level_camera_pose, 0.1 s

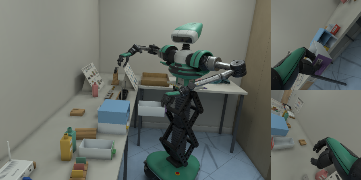R -105 354 1923, -28 94 -20, -75 -34 -56, 26, tips 15 27 124, 23 67 125, 7 67 125, -10 40 66, -22 39 59. L 222 528 1377, -36 90 -25, 92 30 -23, 0, tips 18 -39 124, 24 -52 125, 9 -51 125, -10 -43 56, -22 -42 51. Base. Camera 719, 1 29 96, 100 -4 0
R474588731472594480425466444026t500500500i500500500m500500500r500500500l500500500 L555632594464590475592530477000t500500500i500500500m500500500r500500500l500500500 B500500500

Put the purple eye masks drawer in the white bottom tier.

Rr500500499 L551636601462589474592533477000t499479492i498510496m497511494
